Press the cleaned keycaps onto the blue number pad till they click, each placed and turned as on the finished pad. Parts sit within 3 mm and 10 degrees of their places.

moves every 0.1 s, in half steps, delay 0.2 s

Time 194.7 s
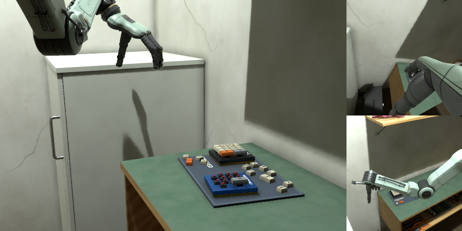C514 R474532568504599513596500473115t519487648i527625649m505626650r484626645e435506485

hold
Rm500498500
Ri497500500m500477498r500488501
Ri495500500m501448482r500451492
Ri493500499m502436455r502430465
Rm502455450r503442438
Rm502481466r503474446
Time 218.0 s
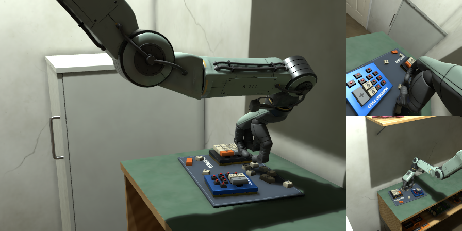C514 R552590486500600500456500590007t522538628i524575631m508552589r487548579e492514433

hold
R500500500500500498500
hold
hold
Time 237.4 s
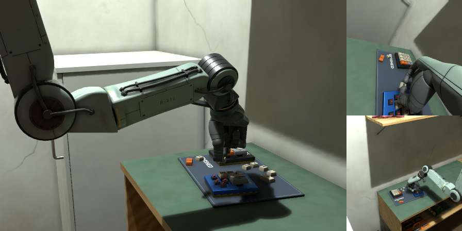C514 R533585478499600500553500585003t522539629i525569631m508553578r487550569e443537417

R517502481499562498500
R516502483500560500500
R516502483500560500500
R516506483498560500500
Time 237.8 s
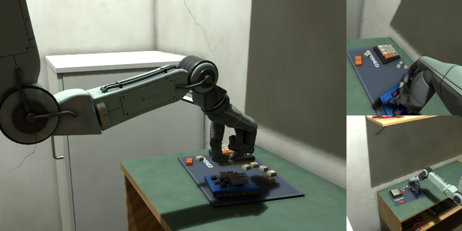C514 R537585474499600501586500551003t522539629i525569631m508553578r487550569e438538415

R516508485498558500500
R513508487499548498500
R508508492499528498500
R503506497498512500500
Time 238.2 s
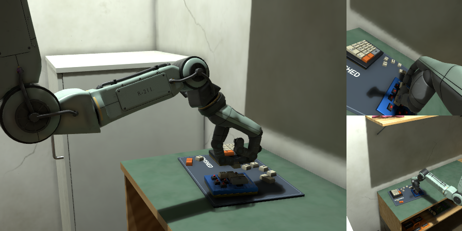C514 R540587471500600501599500511003t522539629i525569631m508553578r487550569e438538416

hold
hold
R501504496500502500500
R503506495500504500500
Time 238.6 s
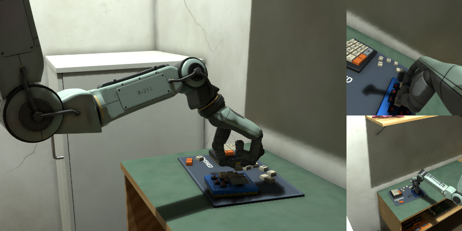C514 R541587470500600500600500505003t522539629i525569631m508553578r487550569e439538417

R503510497
R500512498
R499510498
R498506500
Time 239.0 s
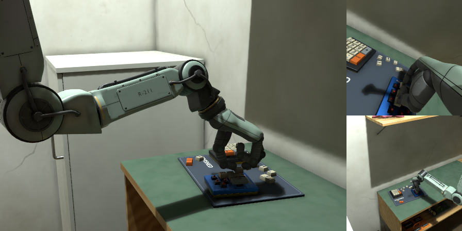C514 R541589469500600500600500503003t522539629i525569631m508553578r487550569e439538417

hold
R500502500
hold
hold
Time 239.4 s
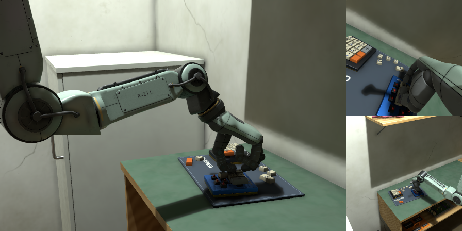C514 R541590469500600500600500504003t522539629i525569631m508553578r487550569e439538417

hold
Rt500502499i500498499
Rt500500501i500499500
Rt500499500i500501500
hold
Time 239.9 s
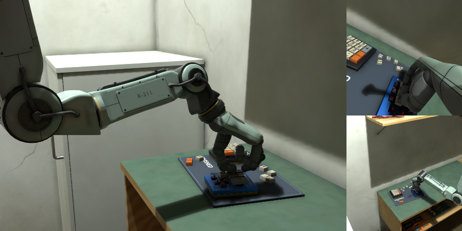C514 R541590469500600500600500504003t522539629i524569631m508553578r487550569e439538417

Rt500498500i500502500
R500500500t500497500i500502500
Rt500495501i500503500
Rt500495501
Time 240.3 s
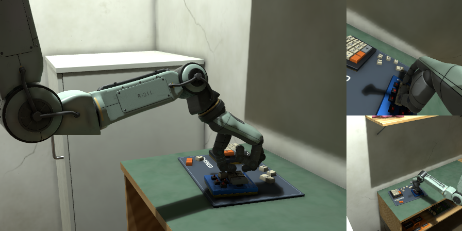C514 R541590469500600500600500504005t522538628i524571631m508553578r487550569e439538417

hold
Rt500497500
hold
R500500500
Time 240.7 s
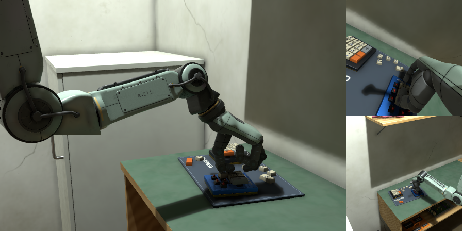C514 R541590469500600500600500504011t522533629i524573631m508553578r487550569e439538417

R501498502
R506494508500496500500t501501500
R519490523500486500500t500503500i499502500m500500503r500499503
R538490542500476500500t500504500m500500507r500499506
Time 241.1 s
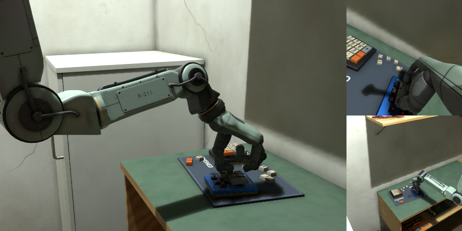C514 R542589470500600500600500506011t522533629i524573631m508553578r487550569e439537417

R552496559500466500500t500504500m500500507r500499507
R561502574500456500500m499500507r500499506
R561512574500456500500i500500499m499500505r500499504
R557520565500462498500m500500503
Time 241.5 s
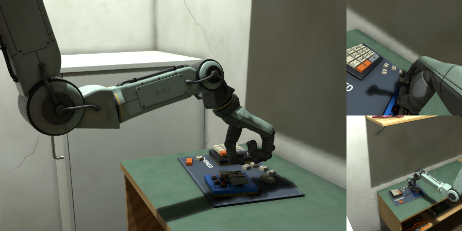C514 R554589484500600499594501534008t522537629i523575631m508552587r487549577e452535424

R542522549502470499500m500500502r500500502
R522518528502482499500r500500501
R508512510
hold
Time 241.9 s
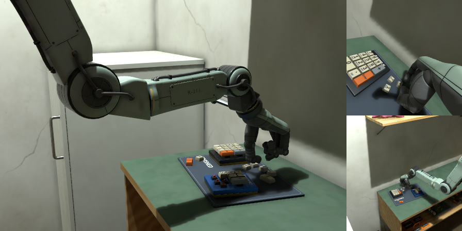C514 R562594493500600499586500551007t523538629i524575630m508552589r487548580e464530431

hold
R499508504
R500514510
R500516508
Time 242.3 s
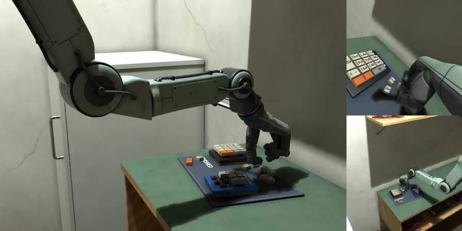C514 R562595494500600500586500551007t523538629i524575630m508552589r487548580e464530431

R501514504
R500512500
R500506500
hold
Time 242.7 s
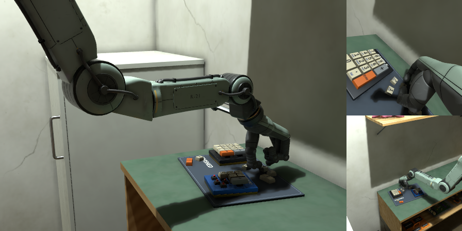C514 R562598495500600500586500551007t523538629i524575630m508552589r487548580e465530432

hold
Rt500501500i500499500
Rt500504500i501495500
hold
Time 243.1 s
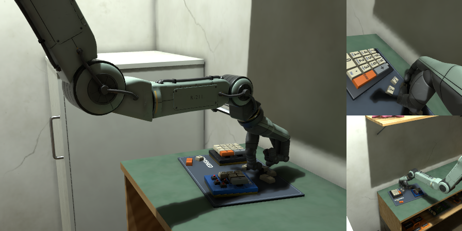C514 R562598495500600500586500551006t523538629i524575630m508552589r487548580e465530432

Rt500503500i501495500
Rt500498500i499500500
Rt500500499i500498499m500500499r500500499
Rt500502498i500497498m500500496r500500496
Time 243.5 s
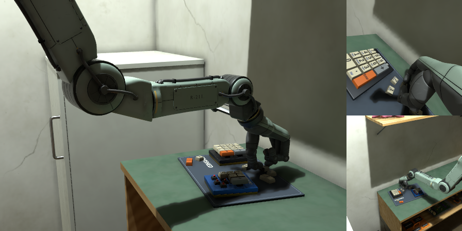C514 R562598495500600500586500551003t522540629i524571631m508552589r487548580e465530432

Rt500504498i501496498
Rm500500496r500500496
Rm500500496r500500497
Rm500500496r500500497
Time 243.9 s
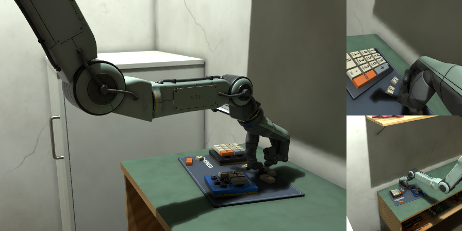C514 R562598495500600500586500551003t522540628i524571630m508552585r487548575e465530432

R498498500m500500496r500501497
R493488494500502500500m500500496r500501497
R486476489500506500500
R467464474500516500500m500501498r500501498
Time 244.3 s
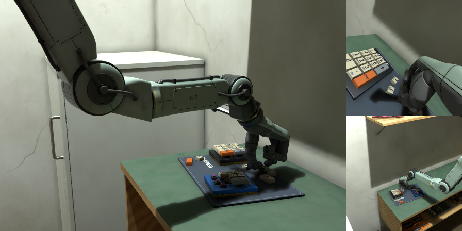C514 R561597494500600500586500550003t522540628i524571630m508552580r487549571e464530431

R446458459500526500500
R429466444500534502500
R418478436500540502500
R422490439500538500500
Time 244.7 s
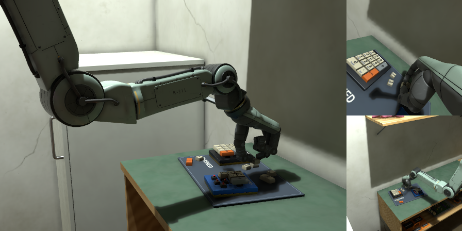C514 R548588484500600501595500530003t522540628i524571630m508553578r487550569e451535424

R434498448498534501500
R457502465498522501500
R479504483500512502500
R493502494
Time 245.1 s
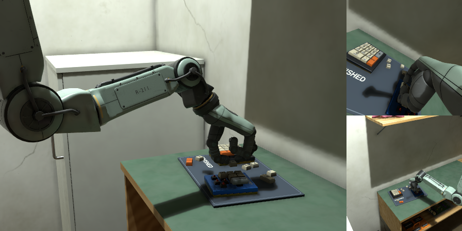C514 R535587474501600501600499509003t522540628i524571630m508553578r487550569e437538416

hold
hold
R500504500
R500508498498502500500
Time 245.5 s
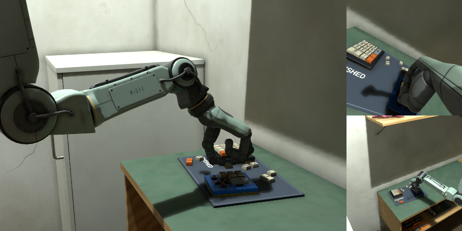C514 R535588474500600501600500508003t522540628i524571630m508553578r487550569e436538416

R500512498
R500514500500500500500
R500512500
R500508498
